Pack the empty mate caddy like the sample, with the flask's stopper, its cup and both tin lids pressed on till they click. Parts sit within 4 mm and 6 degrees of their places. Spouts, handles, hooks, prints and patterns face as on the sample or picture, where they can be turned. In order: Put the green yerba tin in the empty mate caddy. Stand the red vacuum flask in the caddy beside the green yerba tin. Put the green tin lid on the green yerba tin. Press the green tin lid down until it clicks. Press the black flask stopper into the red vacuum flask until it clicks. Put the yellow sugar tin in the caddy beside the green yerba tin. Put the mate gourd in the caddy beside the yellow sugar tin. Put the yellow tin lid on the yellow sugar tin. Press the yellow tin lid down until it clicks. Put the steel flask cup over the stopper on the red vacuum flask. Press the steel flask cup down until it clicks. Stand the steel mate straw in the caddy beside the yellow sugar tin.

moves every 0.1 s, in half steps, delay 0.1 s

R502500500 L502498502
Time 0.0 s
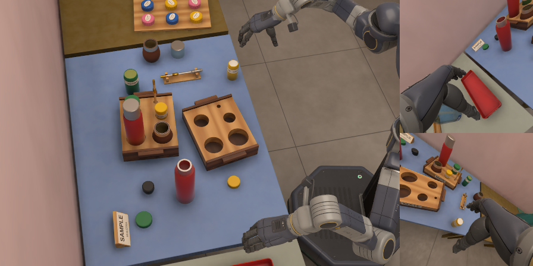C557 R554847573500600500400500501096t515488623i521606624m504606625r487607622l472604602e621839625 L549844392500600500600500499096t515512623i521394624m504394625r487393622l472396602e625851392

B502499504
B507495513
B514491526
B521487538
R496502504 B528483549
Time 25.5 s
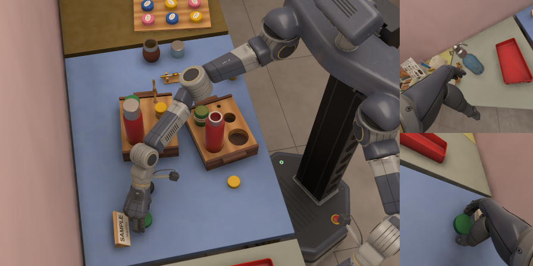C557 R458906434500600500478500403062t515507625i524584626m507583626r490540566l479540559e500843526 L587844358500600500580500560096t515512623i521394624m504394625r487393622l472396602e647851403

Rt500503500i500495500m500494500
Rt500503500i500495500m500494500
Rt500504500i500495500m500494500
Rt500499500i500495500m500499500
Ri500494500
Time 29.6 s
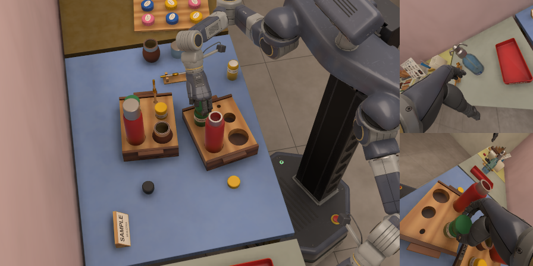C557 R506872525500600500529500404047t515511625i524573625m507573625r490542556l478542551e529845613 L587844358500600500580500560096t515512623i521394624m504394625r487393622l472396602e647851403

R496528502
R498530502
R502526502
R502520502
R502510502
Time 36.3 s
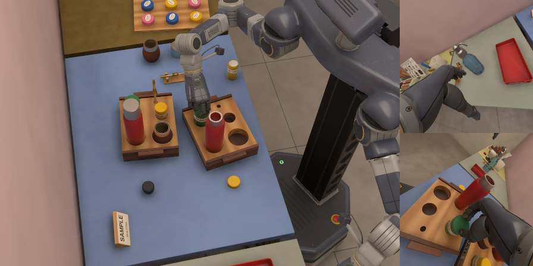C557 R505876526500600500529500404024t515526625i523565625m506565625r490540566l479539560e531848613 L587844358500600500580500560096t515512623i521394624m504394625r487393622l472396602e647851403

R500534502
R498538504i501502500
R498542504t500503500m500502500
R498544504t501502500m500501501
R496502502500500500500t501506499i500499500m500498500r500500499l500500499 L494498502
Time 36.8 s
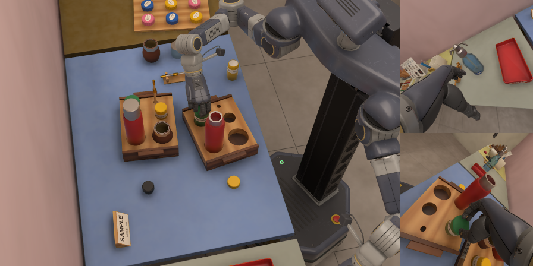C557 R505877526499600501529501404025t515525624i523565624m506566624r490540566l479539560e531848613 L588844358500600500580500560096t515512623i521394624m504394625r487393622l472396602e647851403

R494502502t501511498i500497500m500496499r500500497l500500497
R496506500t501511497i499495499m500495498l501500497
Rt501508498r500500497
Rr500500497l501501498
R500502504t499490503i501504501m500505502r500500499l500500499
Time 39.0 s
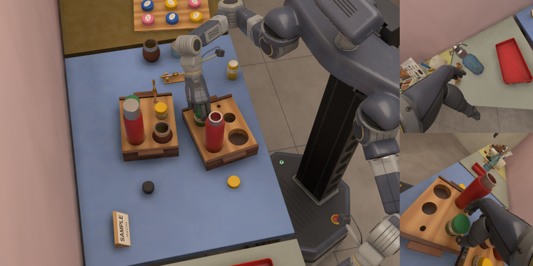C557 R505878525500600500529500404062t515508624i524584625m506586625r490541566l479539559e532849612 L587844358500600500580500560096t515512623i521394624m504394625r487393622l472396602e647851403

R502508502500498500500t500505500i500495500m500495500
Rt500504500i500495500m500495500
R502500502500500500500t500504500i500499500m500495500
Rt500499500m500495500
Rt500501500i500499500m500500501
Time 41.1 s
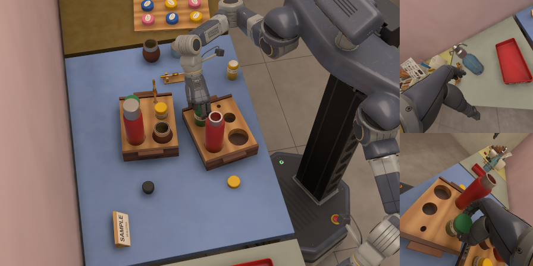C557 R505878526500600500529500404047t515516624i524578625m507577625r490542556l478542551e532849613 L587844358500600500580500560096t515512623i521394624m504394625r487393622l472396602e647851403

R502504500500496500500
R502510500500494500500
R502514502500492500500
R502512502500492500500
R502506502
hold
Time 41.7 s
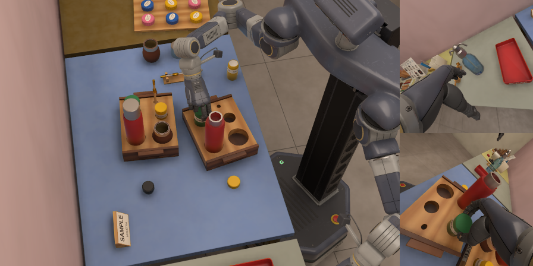C557 R505880526500600500534500406047t515516624i524578625m507577625r490542556l478542551e531850612 L587844358500600500580500560096t515512623i521394624m504394625r487393622l472396602e647851403

hold
Rt501518497i499491499m500492498
R500500502t501500500i500499500m500499500
R500498502t500499500i500501500m500501500
R502494502t500498500i500503500m500503500
R502486502t500497500i500504500m500504500
R500478502t500492500i500508500m500508500r500499502l500499502
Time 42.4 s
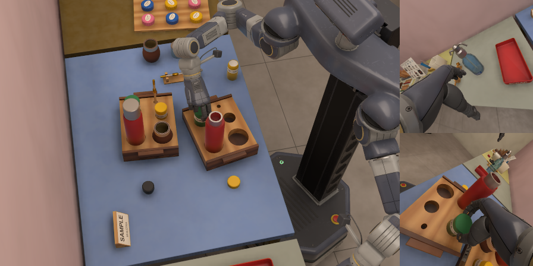C557 R505880526500600500535500406052t515513625i524580626m507579625r490542556l478542551e531849612 L587844358500600500580500560096t515512623i521394624m504394625r487393622l472396602e647851403

R488474501500508500500t500491500i500509500m500510500r500497503l500499504
R474470498500518500500t500494500i500505500m500506500r500499506l500499503
R453458489500530500500t500498500r500500504l501499505e474470496
R438446476498540500500r500499503e461458491
R431442459498544500500r500500502l501499503e448452480
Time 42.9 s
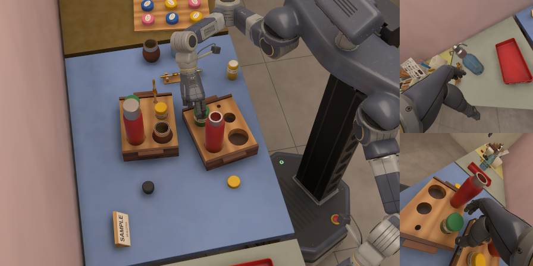C557 R499872524500600500522500403070t515504625i524589626m507589625r490540562l478540556e527845611 L587844358500600500580500560096t515512623i521394624m504394625r487393622l472396602e647851403

R432442443500542502500r500500502l500500502e437448466
R439448430500540502500r500500502e432450453
R444458420500536502500r500500502l500500501e434452447
R447472412500532500500e435454437
R453482407498526500500e441462428
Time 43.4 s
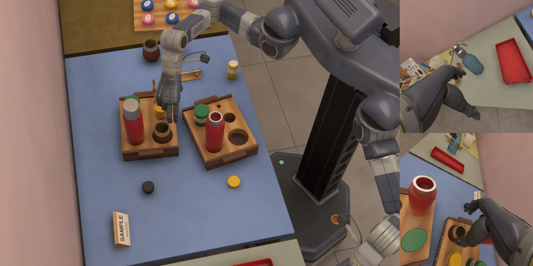C557 R481858508500600500484500401070t515504625i524589626m507589625r490540565l478539559e510831602 L587844358500600500580500560096t515512623i521394624m504394625r487393622l472396602e647851403

R457498405498520502500e446476418
R459514405500516502500e452482413
R463532406500512502500
R467548410500508502500
R472566422500506502500
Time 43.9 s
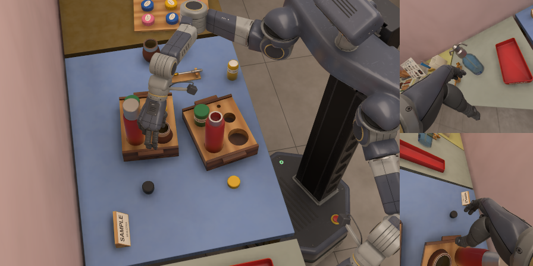C557 R469858482500600500466500406070t515504625i524589626m507589625r490540566l478539560e496825580 L587844358500600500580500560096t515512623i521394624m504394625r487393622l472396602e647852403

R473580434e487530435
R478592447498502500500e494536446
R481600459
R488600475500502502500
R493590488500502502500
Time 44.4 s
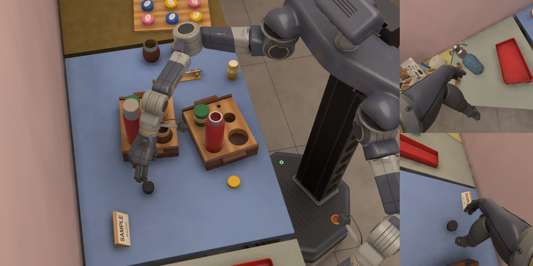C557 R461880463501600500463500407070t515504625i524589626m507589625r490540566l479539560e493833563 L587844358500600500580500560096t515512623i521394624m504394625r487393622l472396602e647851403

R498564496500502502500
R500538502
R502518504
hold
hold
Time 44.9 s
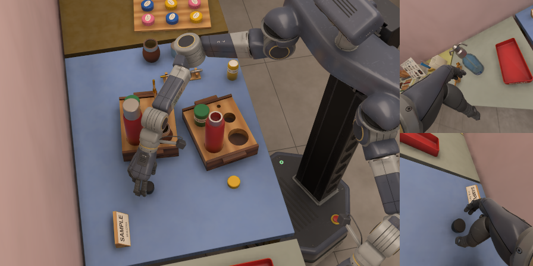C557 R460895461500600500462500408070t515504625i524589626m507589625r490540566l479539560e495841560 L587844358500600500580500560096t515512623i521394624m504394625r487393622l472396602e647851403

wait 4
R500496502
hold
hold
hold
R500514504t500504500i500496500m500495500e500502498
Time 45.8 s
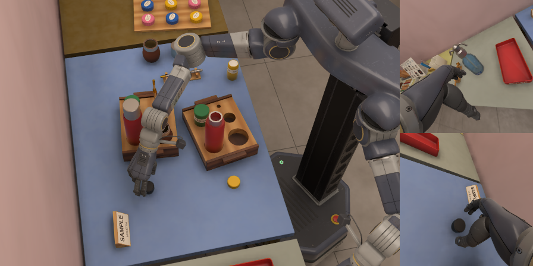C557 R460895462500600500462500408070t515504625i524589626m507589625r490540566l479539560e495841560 L587844358500600500580500560096t515512623i521394624m504394625r487393622l472396602e647851403

R500528504e502508496
R500532504t500504500i500496500m500495500
R500528502t500504500i500496500m500495500
R502518502t500504500i500496500m500495500
R502506502t500504500i500495500m500495500
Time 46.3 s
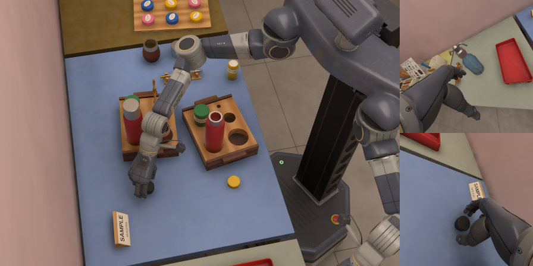C557 R460902462500600500461500408058t515509625i524583626m507581625r490540566l479539560e496843560 L587844358500600500580500560096t515512623i521394624m504394625r487393622l472396602e647851403

Rt500504500i500495500m500495500
Rt500504500i500495500m500495500
Rt500504500i500495500m500495500
Rt500504500i500494500m500495500
Rt500504500i500494500m500495500
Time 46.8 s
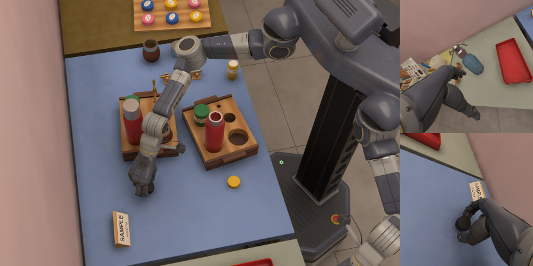C557 R460902462500600500462500408044t515515625i524575626m507573625r490540566l479539560e496844560 L587844358500600500580500560096t515512623i521394624m504394625r487393622l472396602e647851403

Rt500505500i500494500m500495500
Rt500505500i500494500m500495500
Rt500501500i500498500m500499500
Rt501514497i499494498m499495498r500501499l500500499
R500498502500500498500t502526493i498488496m499490495r500500497l501500497
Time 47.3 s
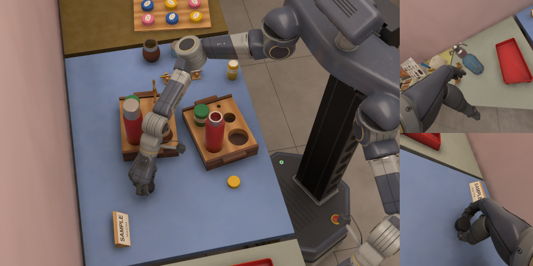C557 R460902462500600500462500408037t515518625i524569626m507569626r490540566l478539560e496844560 L587844358500600500580500560096t515512623i521394624m504394625r487393622l472396602e647851403

Rt503534489i498484495m499485494
Rt503532490r500500497l501501497
R502498502t503532490i498482495m500484495r500500497
R504490504m500484494r500500497l500500498
R507480508r500500497l500500498
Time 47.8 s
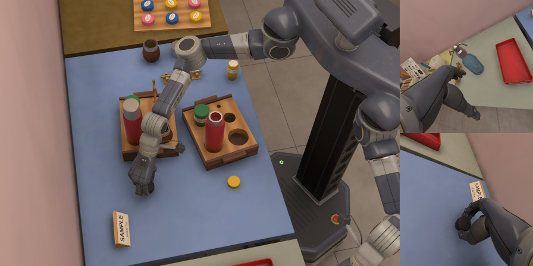C557 R460902462501600500462500408033t515521624i524569625m506568625r490540561l479540555e496844559 L587844358500600500580500560096t515512623i521394624m504394625r487393622l472396602e647851403

R517466517
R532450528r500501498l500501498
R545434539e500470550
R554422546e502464556
R558420548r499501498l500501498e504462554
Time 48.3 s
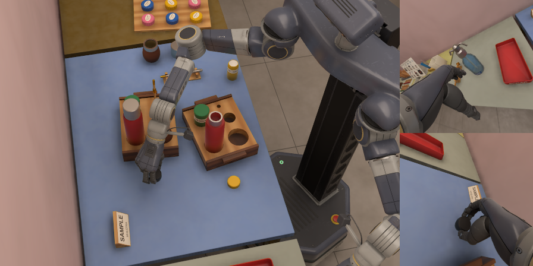C557 R468889468500600500461500408033t515520624i524569625m506568625r490541558l479541553e495840568 L587844358500600500580500560096t515512623i521394624m504394625r487393622l472396602e647852403

R558418546e506460548
R558418546e507460546
R557416544500498500500r500502499e509460541
R559418544e511462539
R561418544e513458537
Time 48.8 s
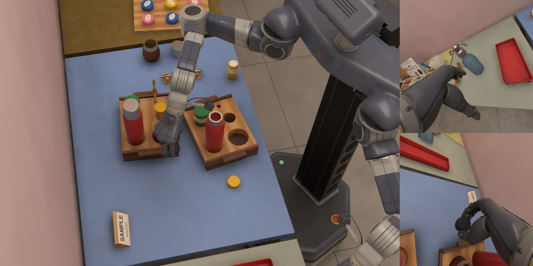C557 R483867480499600499462499408033t515520624i524569625m506568625r490542556l478542551e498829582 L587844358500600500580500560096t515512623i521394624m504394625r487393622l472396602e647852403

R565420543e513456535
R567424545
R571430545
R573432545500502498500
R577446544e520462527
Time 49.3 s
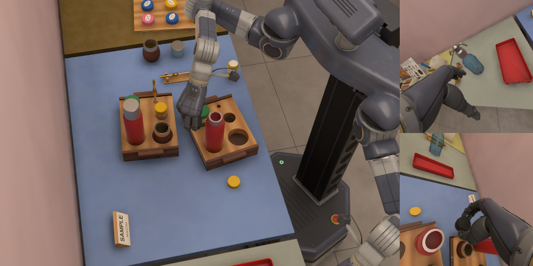C557 R501846492499600499462499408033t515520624i524568625m506568625r490543556l478542551e502818591 L587844358500600500580500560096t515512623i521394624m504394625r487393622l472396602e647851403

R573462541
R556480530
R535498517
R515512507
R504518504
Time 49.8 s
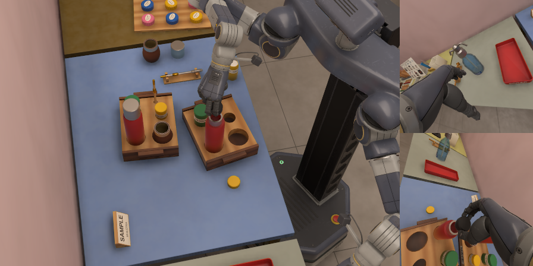C557 R516840500500600499461499408033t515520624i524568625m506568625r490543556l478542551e506813597 L587844358500600500580500560096t515512623i521394624m504394625r487393622l472396602e647851403

R502510502
R502502502
Rt504533489
hold
R502500502
R500508502
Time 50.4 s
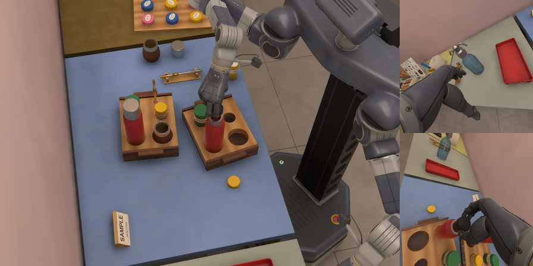C557 R516843500500600500461500408033t515521624i524569626m506568625r490543556l478542551e506814598 L587844358500600500580500560096t515512623i521394624m504394625r487393622l472396602e647851403

R498518502502500500500
R500526502
R500528502
R500524502e504508506
R502518502
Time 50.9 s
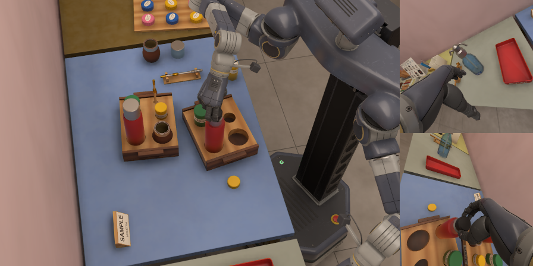C557 R515849500500600501461501408033t515521624i524569626m506568625r490543556l478542551e506817598 L587844358500600500580500560096t515512623i521394624m504394625r487393622l472396602e647851403

R502508502
R502502502
hold
hold
R502508502
R500516502
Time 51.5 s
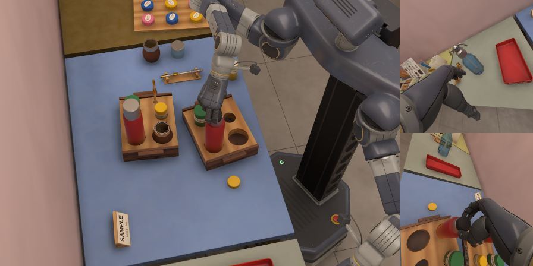C557 R516851500500600500461500408033t515521624i524569626m506568625r490543556l478542551e507818599 L587844358500600500580500560096t515512623i521394624m504394625r487393622l472396602e647852403

R502520504500500498500
R502524504
R502530504
R502532504
R502532504
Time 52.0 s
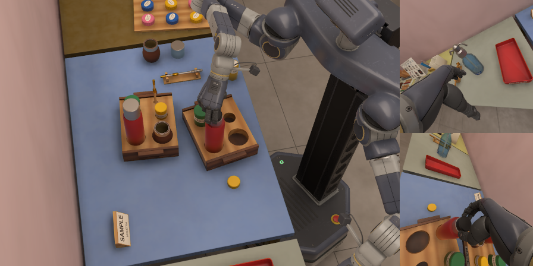C557 R515852500500600499461499408033t515519624i524567625m506567623r490543556l478542551e507820599 L587844358500600500580500560096t515512623i521394624m504394625r487393622l472396602e647852403

hold
hold
R502516506
R502504506
R502494506
R504486506
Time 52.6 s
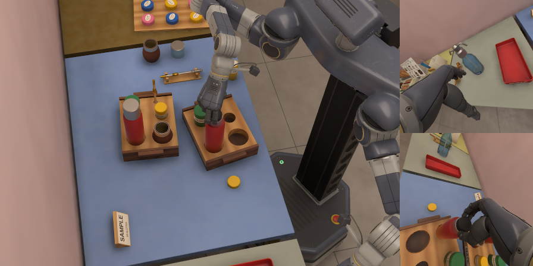C557 R515851500501600500461500408033t515519624i524567625m506566623r490543556l478542551e507819599 L587845358500600500580500560096t515512623i521394624m504394625r487393622l472396602e647852403

R504482504
R502484504
R502490502
hold
hold
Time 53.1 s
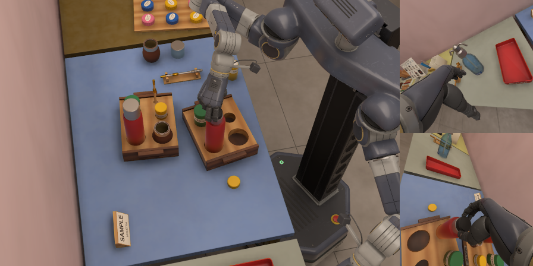C557 R516849500501600500461500408033t515519624i524567625m506567624r490543556l478542551e507818599 L587844358500600500580500560096t515512623i521394624m504394625r487393622l472396602e647852403

hold
R502504504
R502510504
R502512502e500500502
R500510502
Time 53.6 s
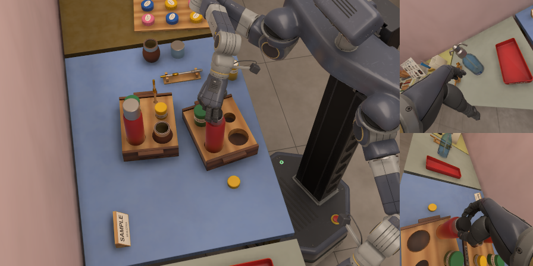C557 R516850500501600500461500408033t515519624i524567625m506567624r490543556l478542551e507819599 L587844358500600500580500560096t515512623i521394624m504394625r487393622l472396602e647852403

hold
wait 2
Rt502526493i498488496m500489496
Rt500509499i499496499m500496499
R502496504t500499500i500501500m500501500
R502492504t500498500i500502500m500502500
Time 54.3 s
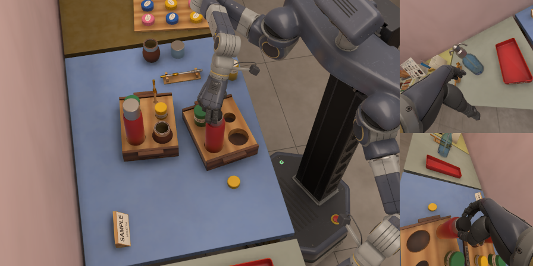C557 R515851500501600500461500408034t515519624i524568625m506567624r490543556l478542551e507819599 L587844358500600500580500560096t515512623i521394624m504394625r487393622l472396602e647851403

R502482502t500498499i500503500m500503500
R500470500t500497500i500504500m500504500
R502460502t500492500i500512500m500511501r500498504l500498504
R502456502t500495500m500511501r500499503l500499503
R500466502t500498500r500498506l501498506
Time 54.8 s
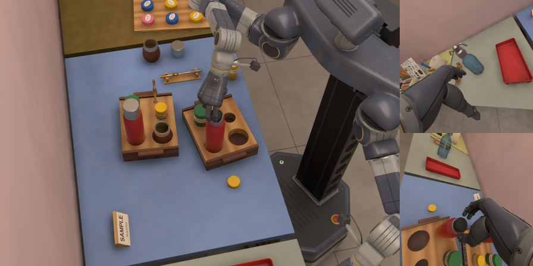C557 R516845500501600500461500408046t515513624i524575626m506574625r490542557l478541552e506816598 L587844358500600500580500560096t515512623i521394624m504394625r487393622l472396602e647851403

R500482502
R500492502t500501500l500500503
Rr500500502l500500502
Rr500500502
Rr500500502
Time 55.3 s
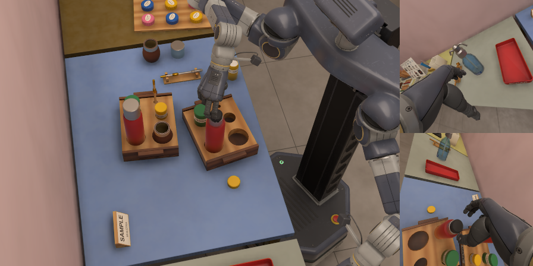C557 R515840500501600500461501408055t515511624i524582625m506581625r490540564l478539558e506813597 L587844358500600500580500560096t515512623i521394624m504394625r487393622l472396602e647851403

Rr500500502l501500501
Rr500500502 B495495498
B487488495
B477479491
B469472488
B462465485
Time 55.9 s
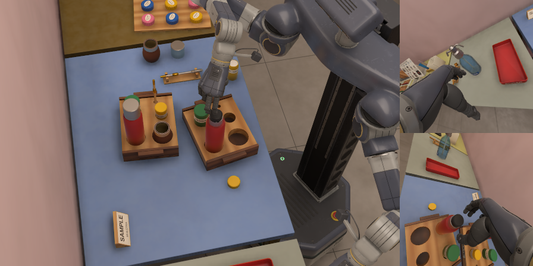C557 R516840507501600501460501408055t515511624i524582625m506582625r490540566l479539559e508813606 L585845364500600501581499559096t515512623i521394624m504394625r487393622l472396602e646851410

B457461483
B454458482
B453458482
B454459482
B457462483
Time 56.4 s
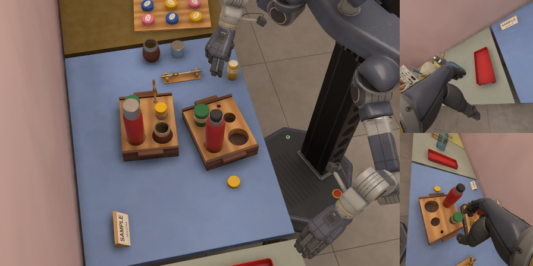C557 R522840546501600500454501411055t515511624i524582625m506582625r490540566l479539559e520813643 L582844398500600500584500554096t515512623i521394624m504394625r487393622l472396602e645851439

B462466485
B469472487
B477479490
B486487494
hold
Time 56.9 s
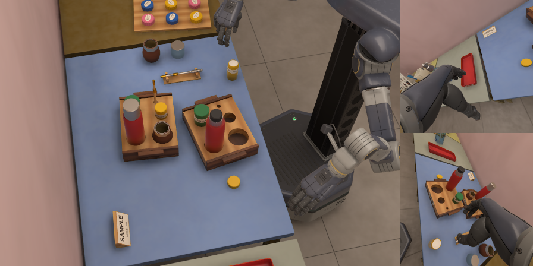C557 R529840577501600500449500414055t515511624i524582625m506581625r490540566l479539559e532813673 L580844426500600500587500549096t515512623i521394624m504394625r487393622l472396602e646851462

hold
hold
hold
hold
hold
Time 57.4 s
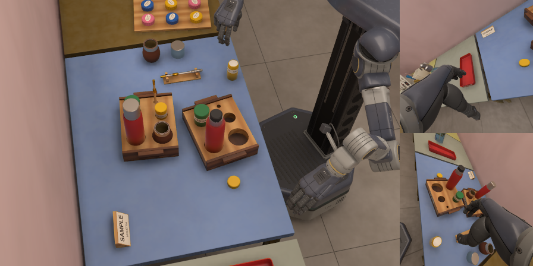C557 R529840577501600500449501414055t515511624i524582625m506582625r490540566l479539559e533813675 L580845426500600500587499549096t515512623i521394624m504394625r487393622l472396602e646851464

hold
hold
hold
hold
R504510504t500498500i499502500m500502500
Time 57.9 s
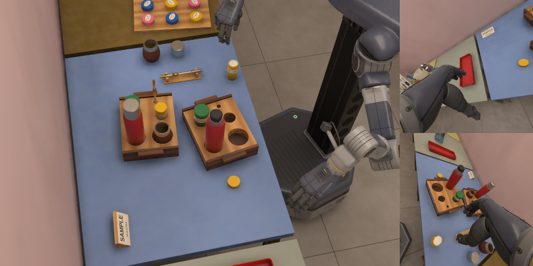C557 R529840578501600500449501414055t515511624i524582625m506582625r490540566l479539559e533813675 L580844427500600500587500549096t515512623i521394624m504394625r487393622l472396602e646851464

R507526508500498500500
R507550512500494500500i500501500m500502500
R509570515500492500500
R510582523500492502500e539564535
R510588531500490502500e555568538
